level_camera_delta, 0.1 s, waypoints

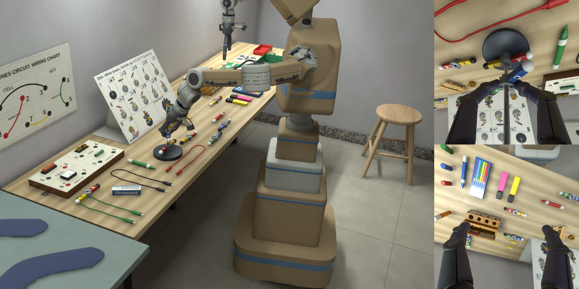R 69 665 2094, 0 100 0, -18 0 -98, 126, tips 0 -74 146, 0 74 147. L -162 813 1545, -37 86 35, -67 1 -74, 18, tips 0 17 145, 0 -18 146. Base. Camera 910, 2 49 87, 100 -3 0

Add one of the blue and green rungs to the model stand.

R500500501500500500500i500500500 L500534500500500500486t500478490i500533483 B500500500
